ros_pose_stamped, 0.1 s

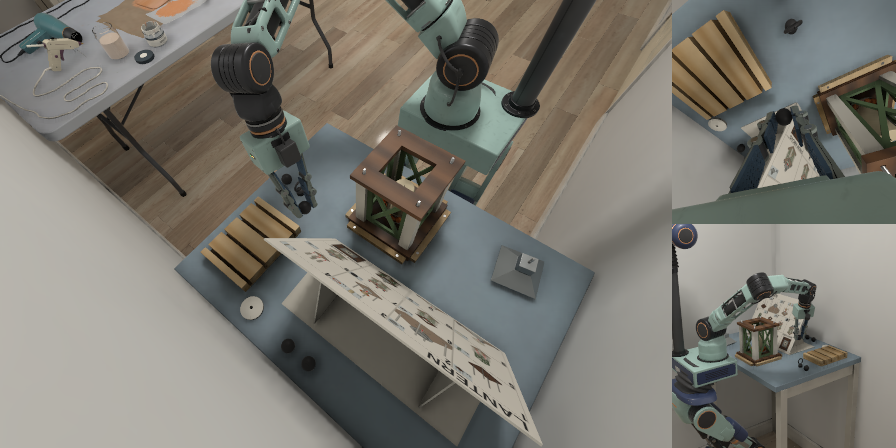R 482 -97 129, 7 29 -96, -98 20 -1, 26. Base. Camera 692 203 698, -33 -33 -88, -63 78 -6
pose: {position: {x: 0.4819, y: -0.0967, z: 0.1291}, orientation: {x: -0.627, y: 0.765, z: 0.089, w: 0.119}}
gripper: {position: 0.0263}
base: {forward: 0.0000, left: 0.0000, turn_left: 0.000}

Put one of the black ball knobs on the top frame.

pose: {position: {x: 0.4321, y: -0.0973, z: 0.1661}, orientation: {x: -0.628, y: 0.764, z: 0.095, w: 0.116}}
gripper: {position: 0.0161}
